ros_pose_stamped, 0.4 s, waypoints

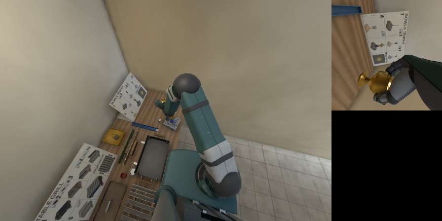R 536 361 244, 74 -8 -67, 11 99 0, 48, tips 15 12 125, 21 74 125, 4 75 125. Camera 7 191 1026, 51 13 -85, 26 -97 0
pose: {position: {x: 0.5361, y: 0.3614, z: 0.2444}, orientation: {x: 0.049, y: 0.913, z: -0.022, w: 0.405}}
gripper: {position: 0.0475}
thumb: {thumb_x: 0.0155, thumb_y: 0.0119, thumb_z: 0.1245}
index: {index_x: 0.0213, index_y: 0.0736, index_z: 0.1254}
middle: {middle_x: 0.0040, middle_y: 0.0752, middle_z: 0.1252}

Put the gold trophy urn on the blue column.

pose: {position: {x: 0.4988, y: 0.2962, z: 0.3306}, orientation: {x: 0.071, y: 0.911, z: -0.035, w: 0.406}}
gripper: {position: 0.0329}
thumb: {thumb_x: 0.0174, thumb_y: 0.0456, thumb_z: 0.1174}
index: {index_x: 0.0204, index_y: 0.0503, index_z: 0.1191}
middle: {middle_x: 0.0042, middle_y: 0.0642, middle_z: 0.1224}
